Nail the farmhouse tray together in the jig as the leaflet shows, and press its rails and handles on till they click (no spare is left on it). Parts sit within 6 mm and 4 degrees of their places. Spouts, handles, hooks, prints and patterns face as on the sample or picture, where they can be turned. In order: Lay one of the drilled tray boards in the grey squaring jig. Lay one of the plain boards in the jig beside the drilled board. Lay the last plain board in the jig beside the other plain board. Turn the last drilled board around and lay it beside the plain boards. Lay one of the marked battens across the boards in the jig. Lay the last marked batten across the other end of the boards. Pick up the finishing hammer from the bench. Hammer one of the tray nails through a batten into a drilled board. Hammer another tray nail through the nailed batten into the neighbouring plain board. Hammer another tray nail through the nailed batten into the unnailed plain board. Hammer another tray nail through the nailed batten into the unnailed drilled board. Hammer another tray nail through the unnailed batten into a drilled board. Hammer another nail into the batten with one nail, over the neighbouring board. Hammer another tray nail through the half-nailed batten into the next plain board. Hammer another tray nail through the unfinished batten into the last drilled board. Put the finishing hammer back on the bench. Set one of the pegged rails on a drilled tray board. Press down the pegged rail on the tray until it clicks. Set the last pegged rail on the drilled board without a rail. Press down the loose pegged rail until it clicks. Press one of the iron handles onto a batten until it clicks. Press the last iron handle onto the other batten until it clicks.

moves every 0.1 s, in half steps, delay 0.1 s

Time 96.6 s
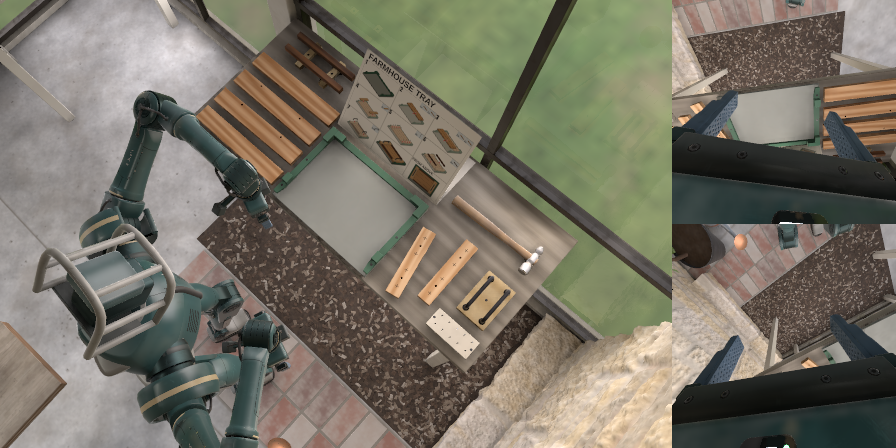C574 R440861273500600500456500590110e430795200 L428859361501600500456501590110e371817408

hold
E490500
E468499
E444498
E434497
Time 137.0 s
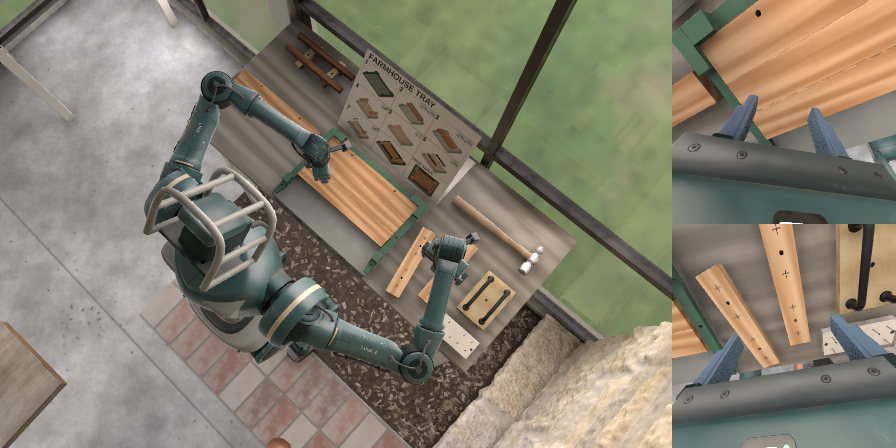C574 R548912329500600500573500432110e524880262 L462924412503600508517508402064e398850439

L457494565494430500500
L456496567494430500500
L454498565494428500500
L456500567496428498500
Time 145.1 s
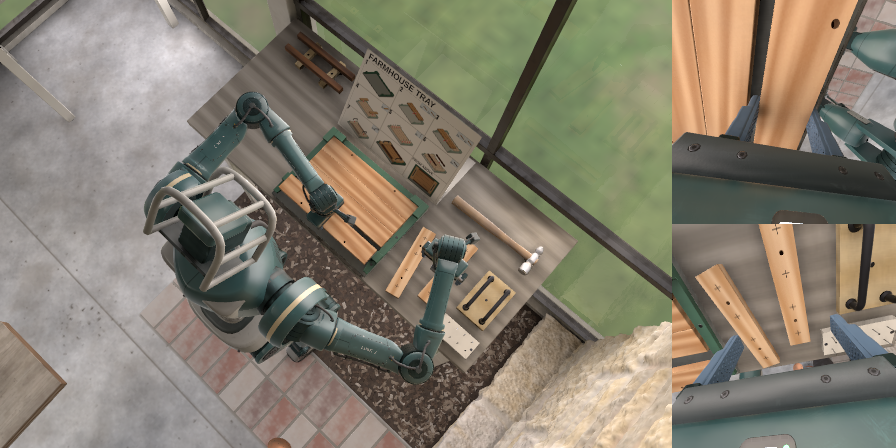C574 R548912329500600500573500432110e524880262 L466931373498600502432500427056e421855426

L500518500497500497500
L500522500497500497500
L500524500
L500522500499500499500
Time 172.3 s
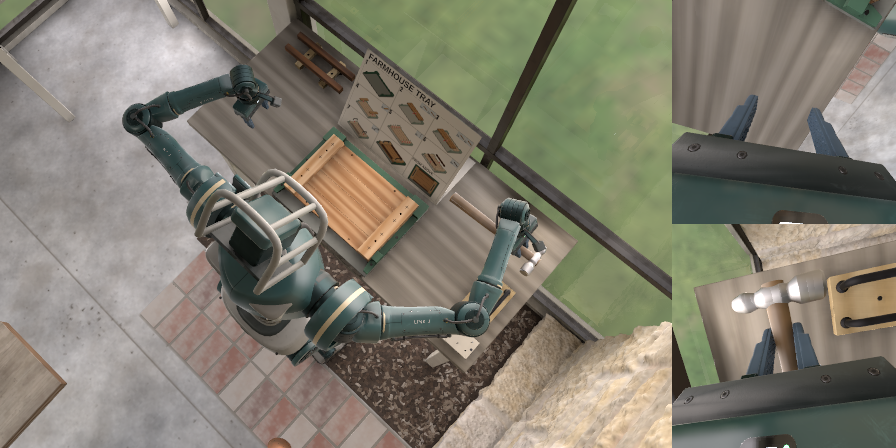C574 R606916342527593476433501426023e559872288 L415902445500600501445501417064e345858421

R492476491
R497490497
hold
hold
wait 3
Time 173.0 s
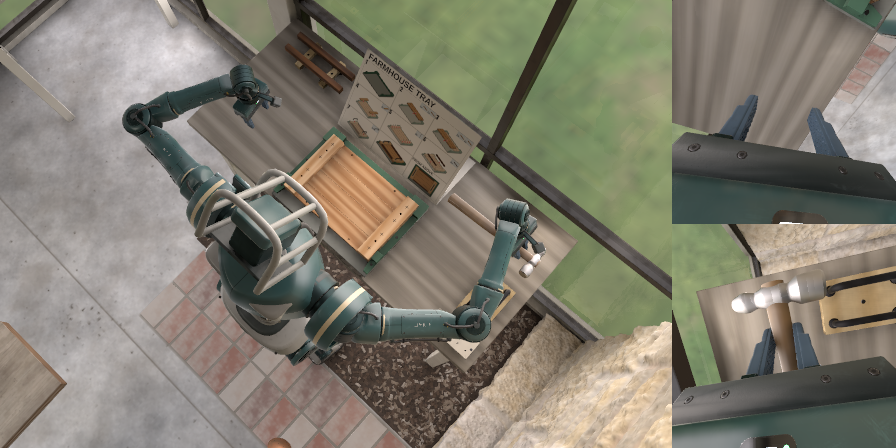C574 R604911340527593476433500426023e559870285 L415902445500600501445501417064e345858421

hold
B496502497
B486508489
R496494498 B473516478
R493492498 B462523468
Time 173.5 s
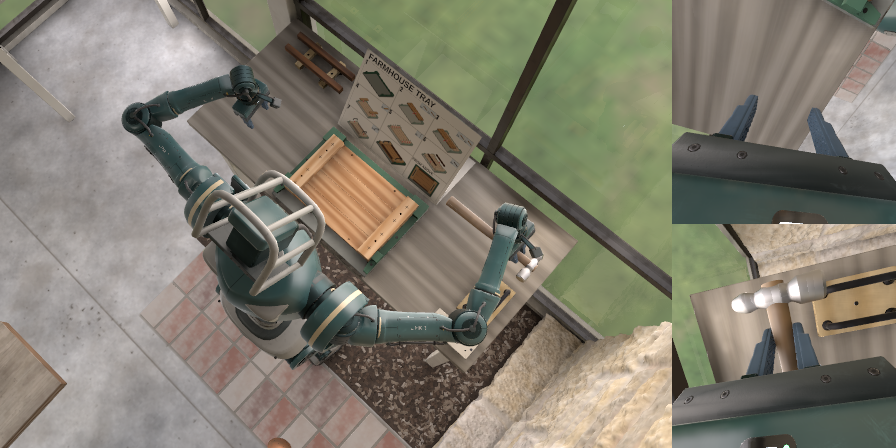C574 R601912335526593475431500427023e556870283 L414902445500600501443500418064e344858421

B455527462
B455527462
B461523467
B470517475
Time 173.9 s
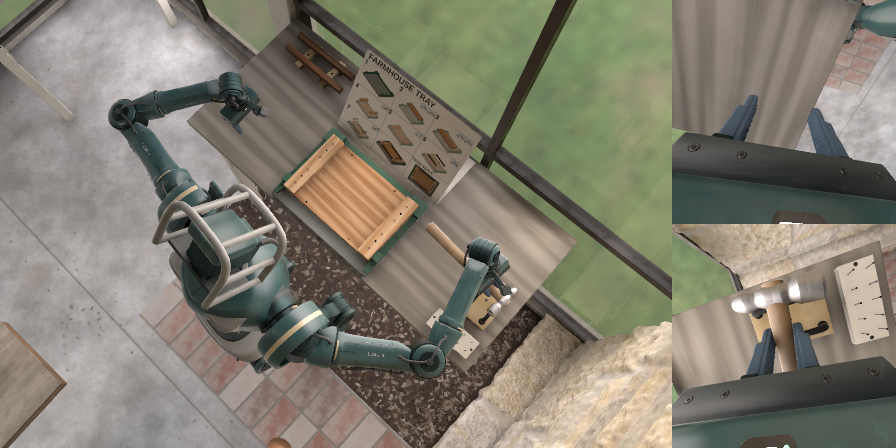C574 R580911310523593473424500435023e531870264 L406902440500600501434501425064e335858425

B484509486
hold
hold
hold
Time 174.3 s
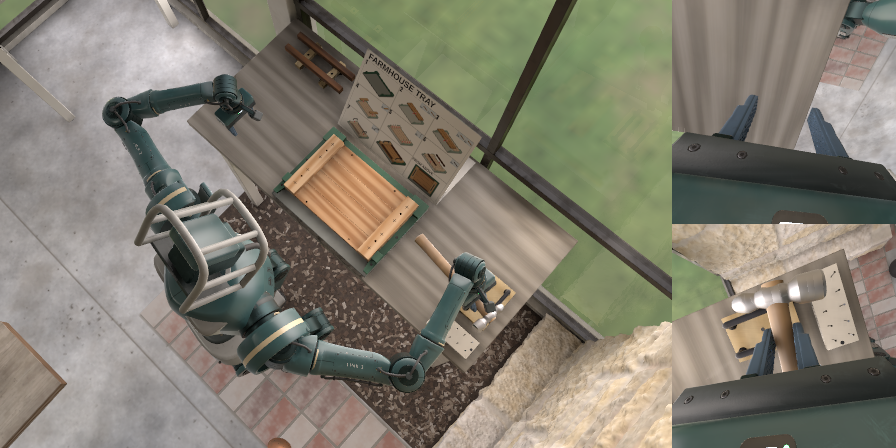C574 R573911303522593472421500438023e519870256 L404902439500600501432501427064e331858427

hold
hold
hold
hold
R476494522505484496500 L517500480487492500482
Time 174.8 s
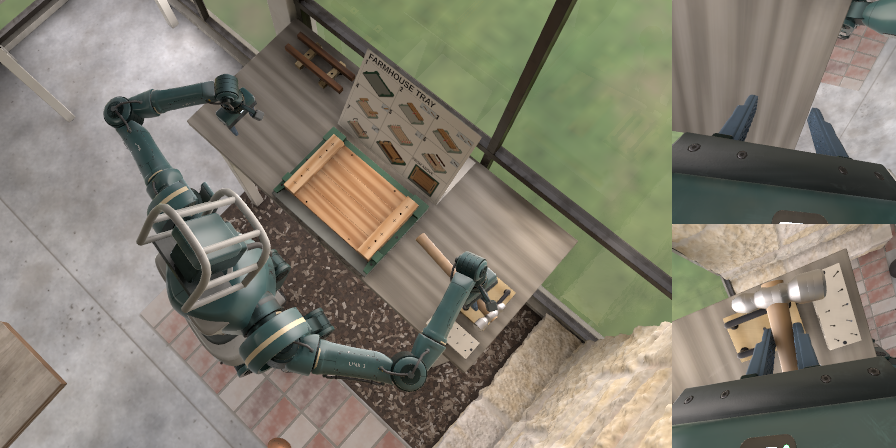C574 R573911303522593472422500438023e520870257 L404902439500600501432501427064e332858427

R452490547510468493500 L539500459473482499500
R436488565512460491500 L555500447464476501500
R430488570514456491500 L562500441459472501500
R426486572520454490500 L565500437457470500500
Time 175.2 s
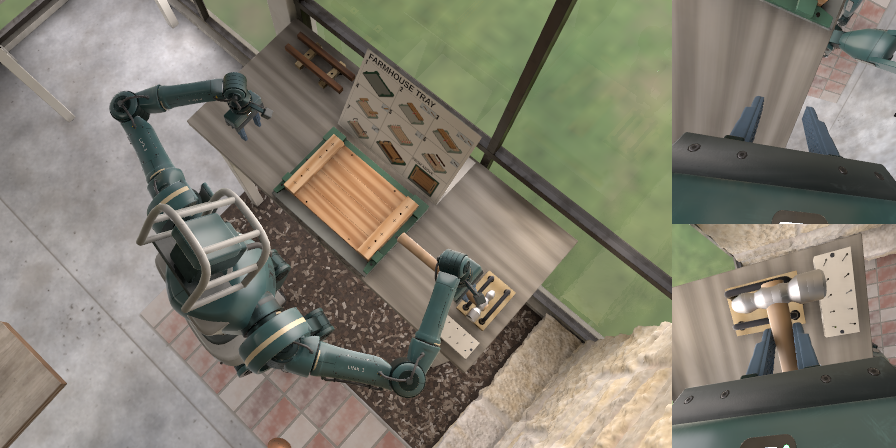C574 R564910312531593483435508424023e518871253 L412902432501599484440488421046e338855430

R427486570526454489500 L564498435457470500500
R429486571528456489500 L565496437456470499500
R431486568530458490500 L567494438456470499500e538494513
R434486568533460493500 L567494441457470500500e536496512
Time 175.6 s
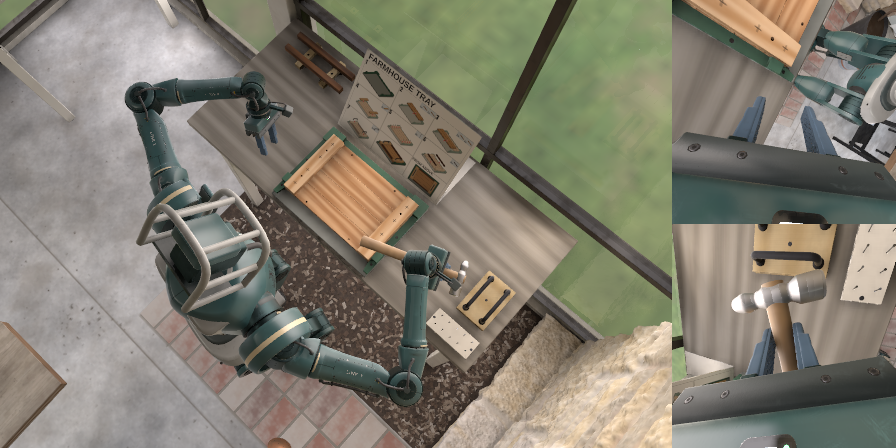C574 R549908327541591512466527410023e517873248 L426902418508588454459460418046e348854435

R435486563535460494500 L567494441458472499500e537502511
R435486563537462498500 L567496441457470500500e533510510
R436484562540464500500 L567494441457470500500e531512509
R437484560542466501500 L568494443457470497500e530516507
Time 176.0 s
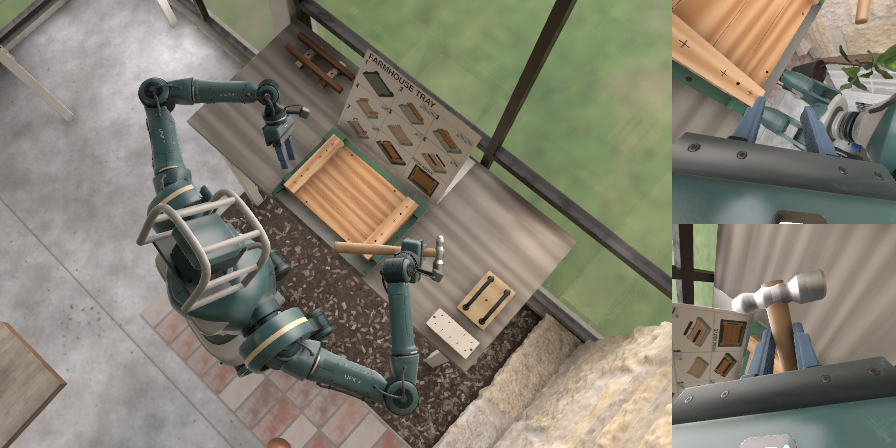C574 R536906340538583542492548413023e514875243 L440901406519572433474438426046e357854437

R438484556542466504500 L568494443457470497500e528518506
R438482556541466509500 L569492445457470500500e530524507
R437484553540468510500 L568492446457470500500e532528504
R439482551543470513500 L568492446457470497500
